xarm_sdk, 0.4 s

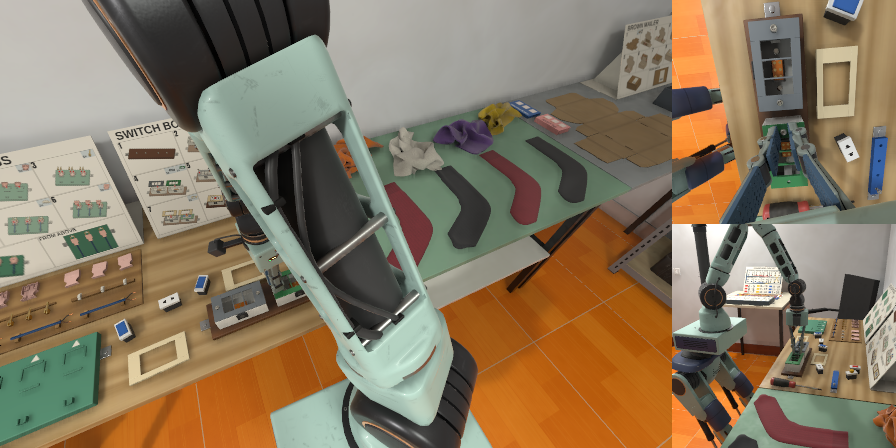R 374 102 74, 0 0 -100, 98 20 0, 15. Base. Camera -8 106 687, 60 -25 -76, -38 -93 0
arm.set_servo_cartesian([373.5, 102.4, 74.3, 179.9, 0.3, 101.7])
arm.set_gripper_position(95)
base.move(0.0, 0.0, 0.0)

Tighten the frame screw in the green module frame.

arm.set_servo_cartesian([373.2, 102.3, 74.5, 180.0, 0.1, 157.2])
base.move(-0.1, 0.0, 0.0)
